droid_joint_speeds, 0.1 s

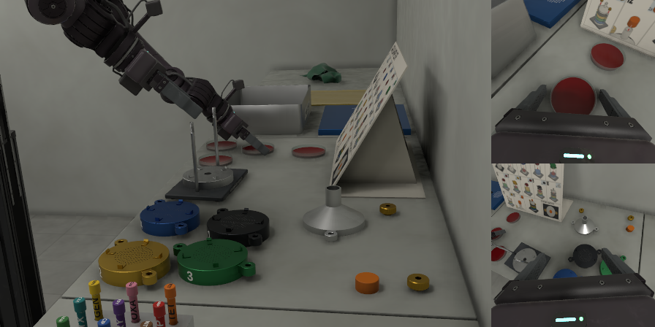R joints -24 106 -45 129 28 -23 -100, 373 -342 239, 70 13 -71, 17 -98 0, 110. L joints 17 22 -65 66 25 -39 -122, 534 149 18, 70 12 -71, 17 -99 0, 103. Torso joints 930. Base. Camera 402 -1350 438, 6 95 -30, 100 -8 -5

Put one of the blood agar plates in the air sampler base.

[0.00, 0.00, 0.00, 0.00, 0.00, 0.00, 0.00, 0.00, 0.00, 0.00, 0.00, 0.00, 0.00, 0.00, 0.00, 0.10, 0.000, 0.000, 0.000, 0.00]
